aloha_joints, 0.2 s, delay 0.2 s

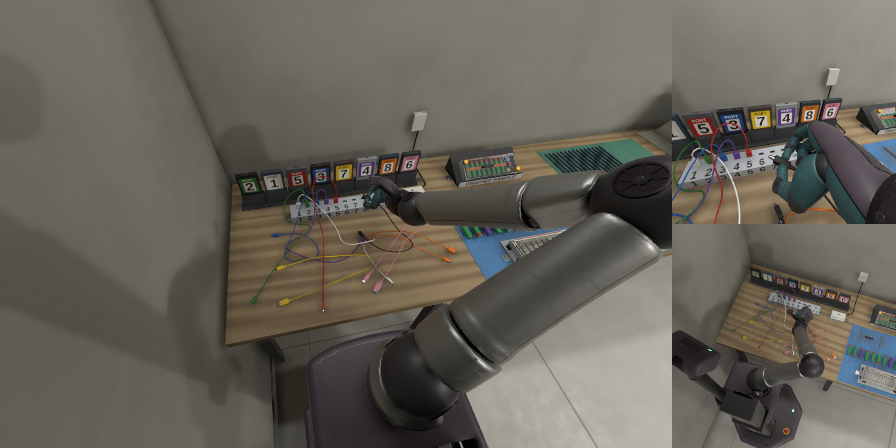R joints 72 44 62 125 18 -19 -15, 543 -60 164, 36 47 -80, 86 -50 10, 1, tips 18 34 107, 19 56 108, 7 45 62, -10 43 55, -22 42 51. Torso joints 684. Base. Camera 15 138 762, 60 -12 -79, -19 -98 0
[1.248, 0.776, 1.078, 2.180, 0.318, -0.335, -0.256, 0.01, 0.018, 0.034, 0.107, 0.019, 0.056, 0.108, 0.007, 0.045, 0.062, -0.010, 0.043, 0.055, -0.022, 0.042, 0.051, 0.684, 0.000, 0.000, 0.000]

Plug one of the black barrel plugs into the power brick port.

[1.605, 0.852, 1.457, 2.078, 0.090, 0.053, -0.339, 0.00, 0.021, 0.056, 0.093, 0.024, 0.036, 0.093, 0.007, 0.045, 0.062, -0.011, 0.043, 0.056, -0.022, 0.042, 0.051, 0.684, 0.000, 0.000, 0.000]
